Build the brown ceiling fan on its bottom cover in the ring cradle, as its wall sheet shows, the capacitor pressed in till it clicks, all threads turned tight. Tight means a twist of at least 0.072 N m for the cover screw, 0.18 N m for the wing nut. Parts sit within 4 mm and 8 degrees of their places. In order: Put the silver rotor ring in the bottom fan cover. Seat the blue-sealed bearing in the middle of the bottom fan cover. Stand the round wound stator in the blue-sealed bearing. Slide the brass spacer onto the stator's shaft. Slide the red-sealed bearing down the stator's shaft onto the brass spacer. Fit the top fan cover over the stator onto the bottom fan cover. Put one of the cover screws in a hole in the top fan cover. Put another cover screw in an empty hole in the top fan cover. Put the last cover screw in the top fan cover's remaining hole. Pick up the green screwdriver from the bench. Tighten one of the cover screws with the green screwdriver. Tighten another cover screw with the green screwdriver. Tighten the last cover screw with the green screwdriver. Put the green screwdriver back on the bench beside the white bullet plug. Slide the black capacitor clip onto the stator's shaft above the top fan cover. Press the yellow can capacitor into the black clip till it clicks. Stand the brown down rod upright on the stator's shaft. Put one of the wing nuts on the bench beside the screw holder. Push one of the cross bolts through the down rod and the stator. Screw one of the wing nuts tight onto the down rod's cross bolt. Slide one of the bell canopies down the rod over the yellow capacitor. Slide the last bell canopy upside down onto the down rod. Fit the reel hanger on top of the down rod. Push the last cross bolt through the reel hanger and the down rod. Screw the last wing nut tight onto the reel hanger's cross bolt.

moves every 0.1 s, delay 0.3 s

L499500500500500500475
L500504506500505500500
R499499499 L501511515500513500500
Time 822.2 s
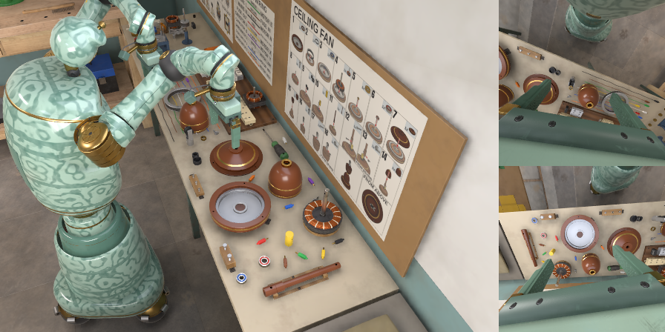C544 R481690479500600501448499585110e442666532 L417702561501600500447500585110e376646620

R499499500 L503520528500523500500
L504529539500532500500
L504535546500539500500
L504539551500544500500
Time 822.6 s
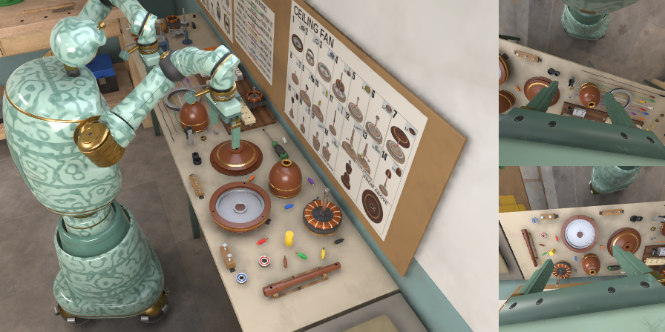C544 R481690479500600501448499585110e442666531 L417705565501600500458500591085e376648623

L505541554500546500500e488561537
L505541555501546500500e484563532
L506541554501546499500
L506541554501547499500
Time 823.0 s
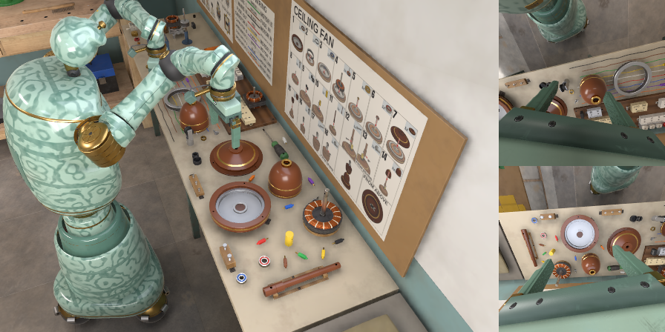C544 R481690479500600501448499585110e442666531 L419720585500600499515501599085e375668639

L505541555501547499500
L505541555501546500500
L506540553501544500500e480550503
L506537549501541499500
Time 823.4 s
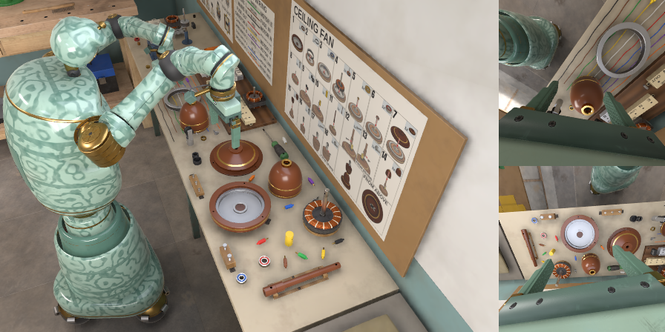C544 R481690479500600501448499585110e442666531 L422737608500600499573500568085e367693651

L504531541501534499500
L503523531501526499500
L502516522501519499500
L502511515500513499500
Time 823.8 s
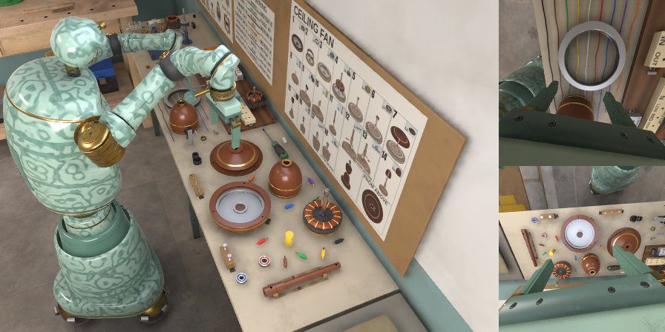C544 R481690479500600501448499585110e442666531 L424753629500600499599500513085e358714653

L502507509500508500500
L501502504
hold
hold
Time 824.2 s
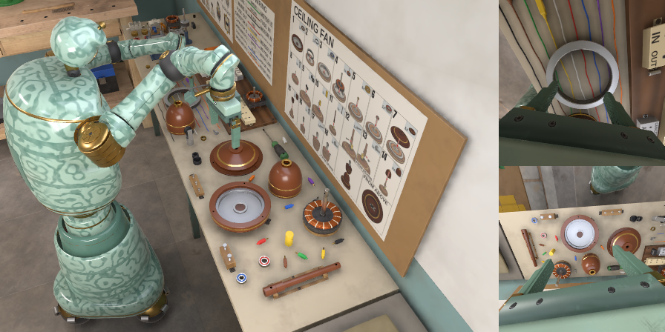C544 R481690479500600501448499585110e442666531 L425760638500600499599500487085e356722651

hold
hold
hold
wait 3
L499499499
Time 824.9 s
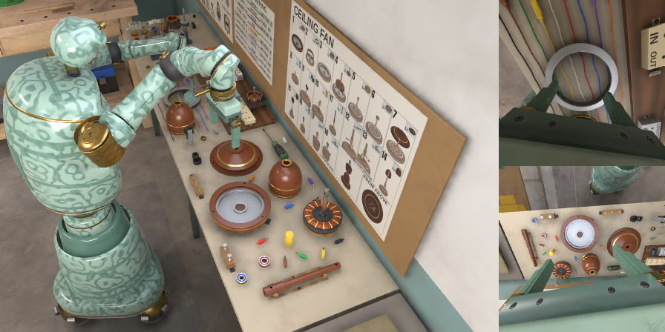C544 R481690479500600501448499585110e442666531 L425760639500600500599500486085e356722651

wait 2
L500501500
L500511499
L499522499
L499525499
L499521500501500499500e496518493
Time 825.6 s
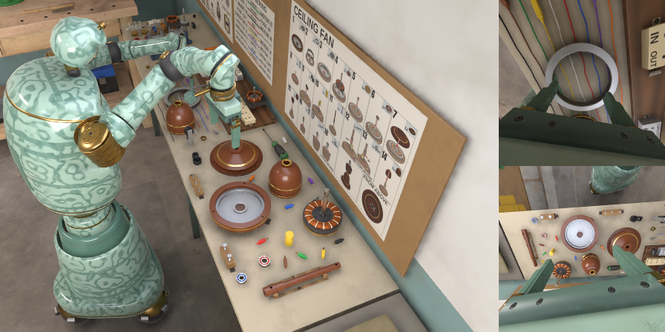C544 R481690479500600501448499585110e442666531 L425761639500600500599500486085e356722651

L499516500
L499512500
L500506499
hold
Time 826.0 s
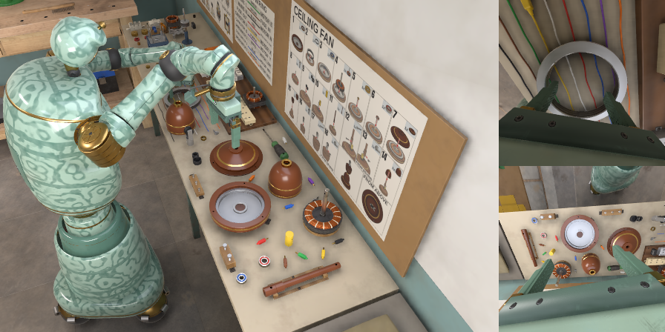C544 R481690479500600501448499585110e442666531 L425770638500600500599500486085e355728649

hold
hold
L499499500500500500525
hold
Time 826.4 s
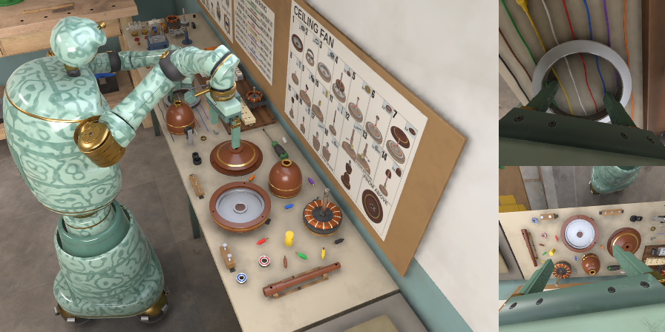C544 R481690479500600501448499585110e442666531 L425773638500600501599500486085e354731648

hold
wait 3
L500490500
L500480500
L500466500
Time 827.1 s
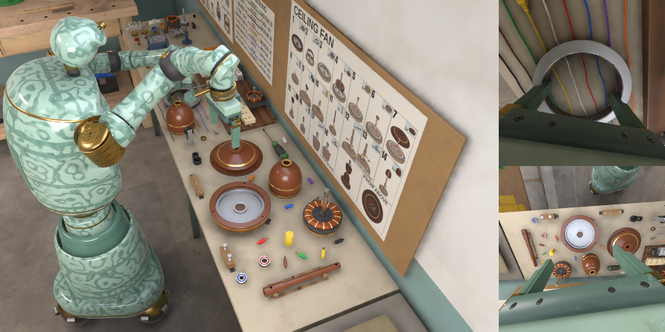C544 R481690479500600501448499585110e442666531 L424773638500600500599500486108e354731648

L500459500
L500457500
L500461500
L500467500
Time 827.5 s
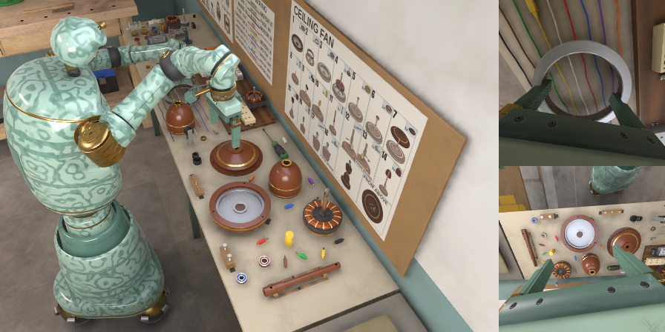C544 R482690479500600501448499585110e442666531 L424764638500600500599500486108e355727650

L500473500
L499479500
L500484500
L500490499
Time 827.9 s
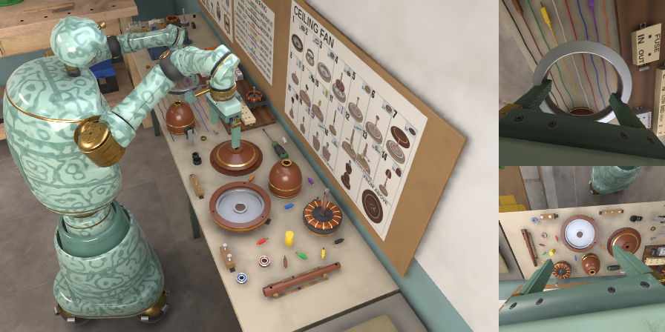C544 R481690479500600501448499585110e442666531 L425751638500600500599500486108e356716653

hold
hold
hold
R498497499 L499494499
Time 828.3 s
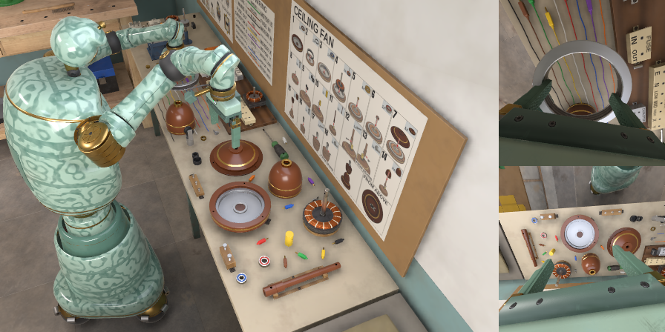C544 R481690479500600501448499585110e442666531 L425746638500600500599500486108e357712653

R498490498e498492498 L499487499e497480501
R498481498e496484496 L499478499e495465500
R497474497501500499500e494477494 L498470499e494458498
R497473498e494476494 L498469499e495460497
R499476499e495479495 L499473500e496467496
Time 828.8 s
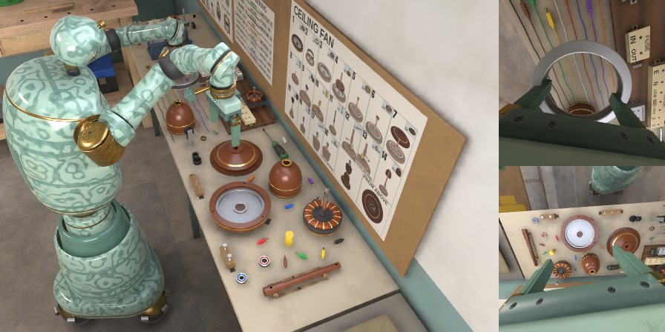C544 R481687479500600501448499585110e442665531 L425743638500600500599500486108e357709654

R500479500e495481496 L500477500e497472495
R500480500e495481496 L500478500e497472495
R500479500e495480496 L500476499e498471495
R500482500e497483497 L499480499e498474495
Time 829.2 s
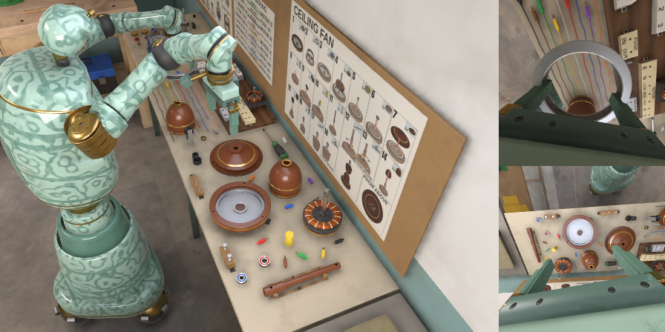C544 R481677478500600501448499585110e439655529 L424732638500600500599500486108e355693652

R501489500499500500500e499490499 L500487500e498481496
R501497500 L500495500e499490498
hold
hold
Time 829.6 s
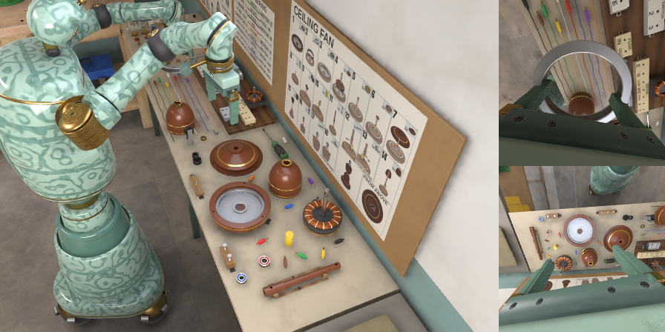C544 R481669479500600501448499585110e438647527 L424725638500600500599500486108e354682650

hold
hold
hold
hold
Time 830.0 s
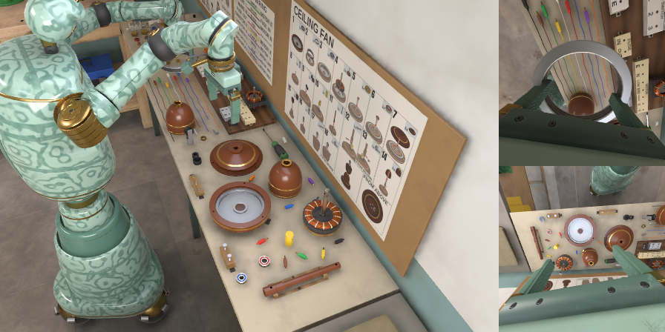C544 R482669479500600500448500585110e438647527 L425725638500600500599500486108e354680650

B501497499
B502490497
B504479495
R501501496501500501500 B506468492
B509457488
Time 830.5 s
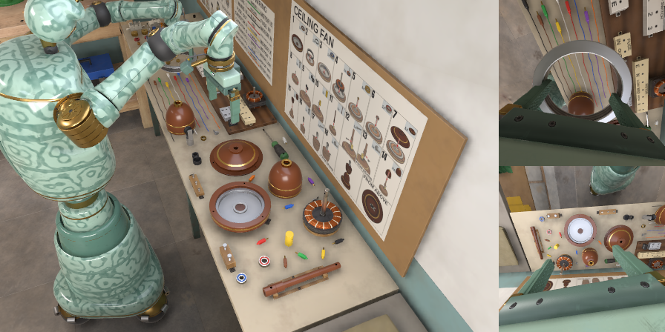C544 R482669479500600500448500585110e438647527 L425725638500600500599500486108e354680649

B511449486
B512442484
B512436483
B513433482
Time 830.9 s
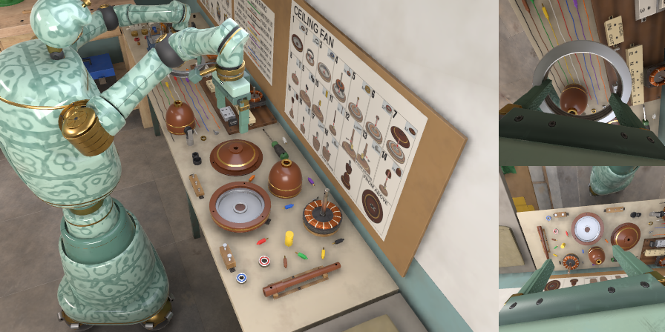C544 R489669466500600501450499587110e447646515 L436725627500600500599500484108e366680640

B513432482
B513433482
B513436483
B512442484
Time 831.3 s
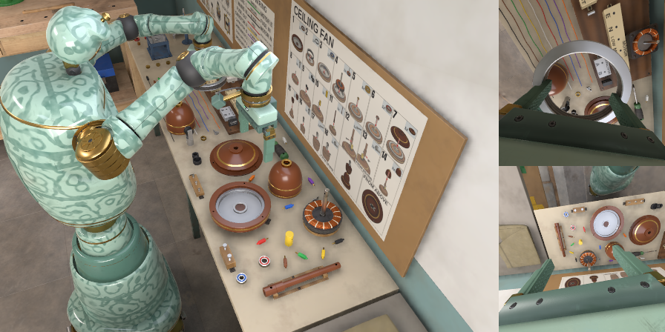C544 R504669439500600501454499589110e464646490 L459725603500600500598500479108e389680619

B510449486
B508458489
B506469492
B504480495
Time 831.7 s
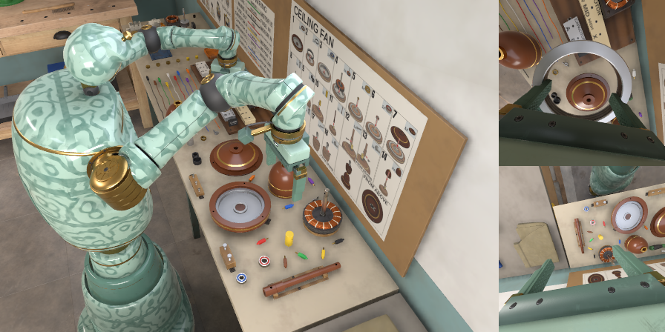C544 R519669411499600501459499591110e481646464 L482725576500600500597500474108e413680596

hold
hold
hold
hold
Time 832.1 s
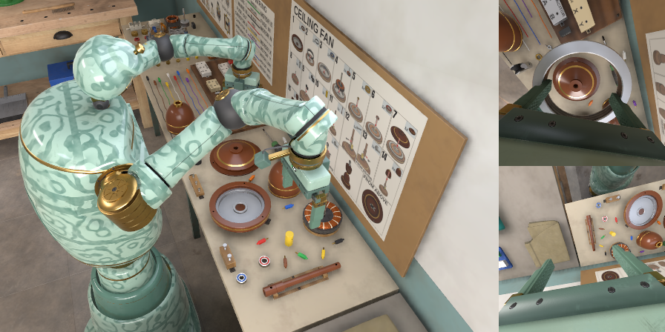C544 R525669396499600501461498592110e489646450 L492725562500600500596500472108e424680584

hold
L500499499
hold
hold
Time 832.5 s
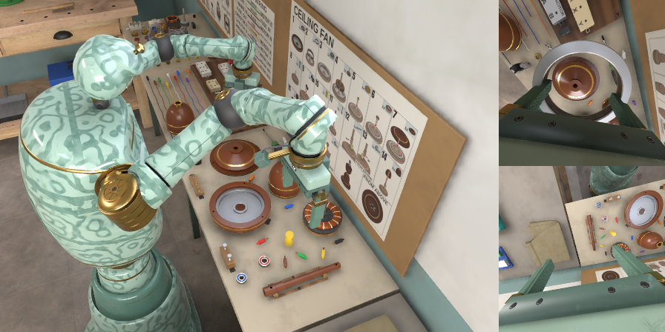C544 R525669396500600501461499592110e489646450 L492725562500600500596500472108e424680584

hold
hold
L499501489500508500500
L498505477500518500500
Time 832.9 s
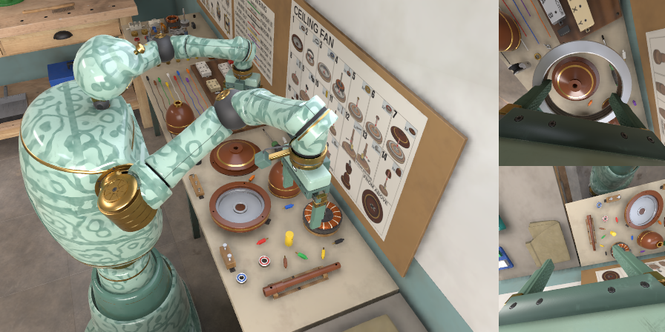C544 R525669396500600501461499592110e489646450 L492725562500600500596500472108e424680584

L498510464500528500500
L499513455500535500500
L499517446500542500500
L499518442500546500500
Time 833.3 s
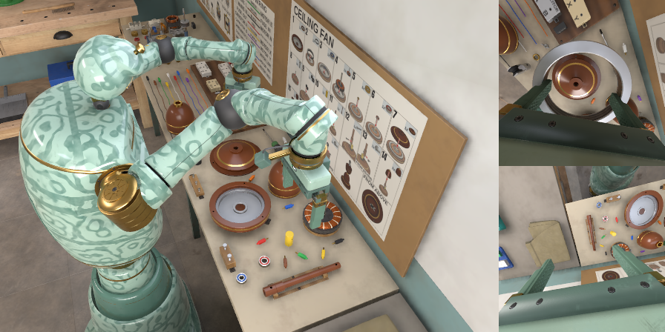C544 R525669396500600501461499592110e489646450 L492727558500600500592500461108e425682583

L498519439500547500500
L498519439499548499500
L498519439499548499500
L498519440499547500500e522528462
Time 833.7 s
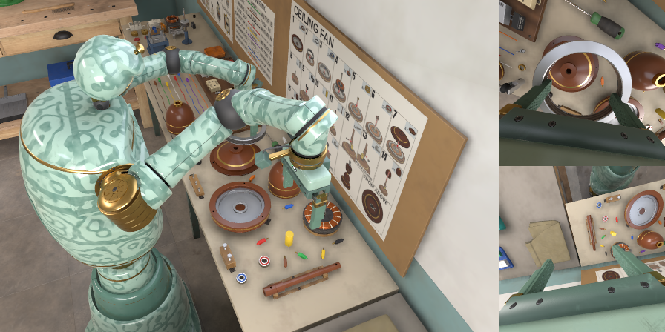C544 R525669396500600501461499592110e489646450 L492735537500600500554501416108e433690577

L499519440500547500500e520529458
L499519440500546499500
L498517445499543499500
L498515452499537500500
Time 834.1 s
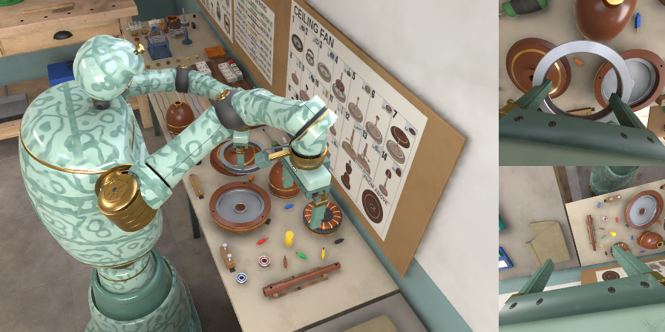C544 R525669396500600501461499592110e489646450 L492744512500600500487500401108e442701563

L499511463500528500500
L499507472500521499500
L499504481499515499500
L499503487499510500500
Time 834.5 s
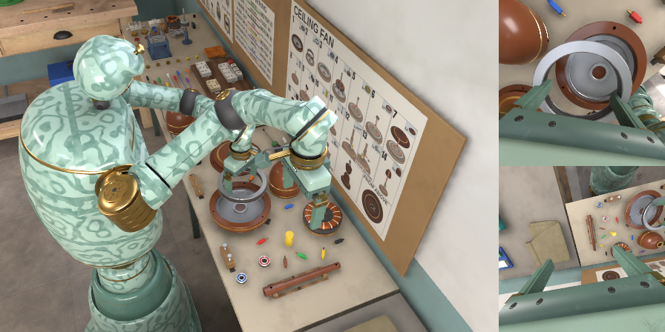C544 R525669396500600501461499592110e489646450 L492752489500600500431500428108e448711545

L499500493500505500500
hold
hold
hold
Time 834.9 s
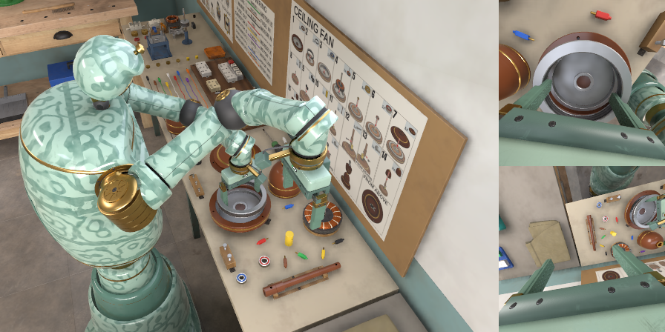C544 R525669396500600501461499592110e489646450 L492756480500600500415500447108e449715537

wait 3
L497502502
L495506504
L495507504
L498505502e494508500
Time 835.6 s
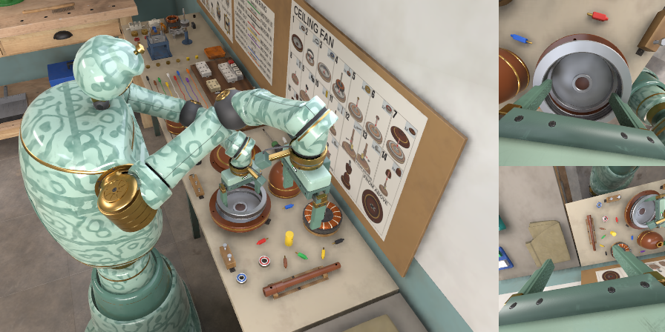C544 R525669396500600501461499592110e489646450 L492756480500600500414500448108e449715537

L499502500e496506499
hold
hold
L500497500
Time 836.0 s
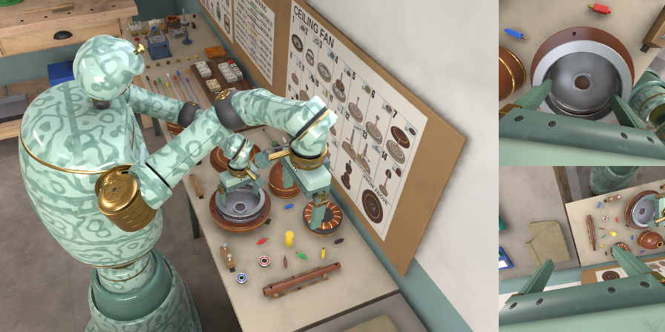C544 R525669396500600501461499592110e489646450 L491759481500600500414500448108e447718537

hold
L500499500
L499501500
L499503500499500499500
L499503500
L499503500
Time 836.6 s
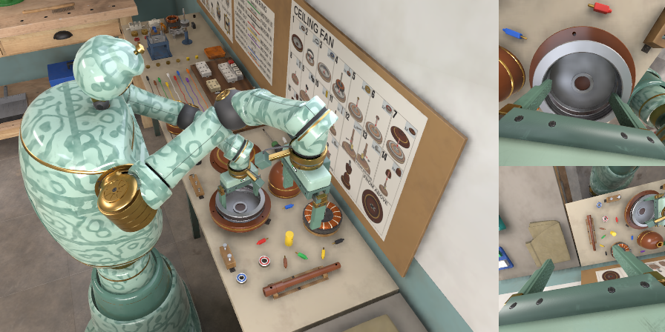C544 R525669396500600501461499592110e489646450 L491760481500600500414500448108e447719537

L500503500
L500503499
L500502500
L499503500
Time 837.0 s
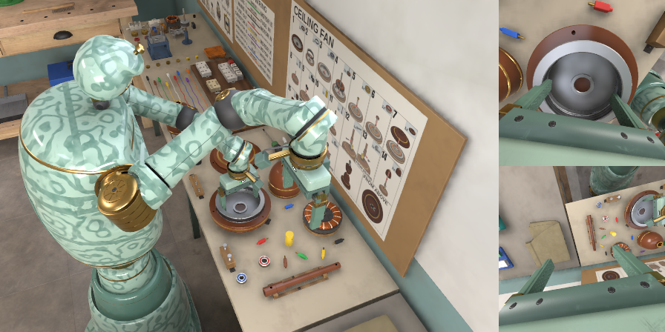C544 R525669396500600501461499592110e489646450 L490762481501600499414500448108e445721537

L499503500
hold
L500500500
hold
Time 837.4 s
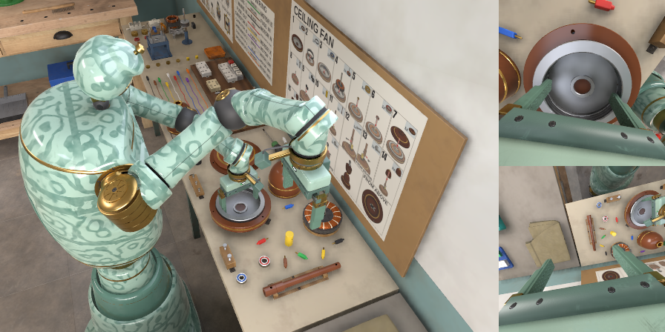C544 R525669396500600501461499592110e489646450 L490764481501600499414500449108e445722536

hold
hold
hold
hold
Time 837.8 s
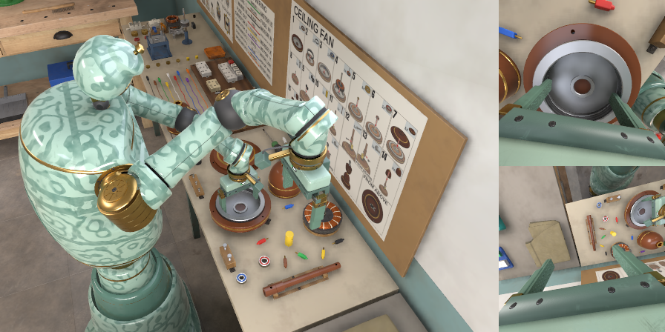C544 R525669396500600501461499592110e489646450 L490764481501600499414500449108e445722536

L499500500500500500490
L499500500500500500490
L499500500500500500490
L500499500500500500492
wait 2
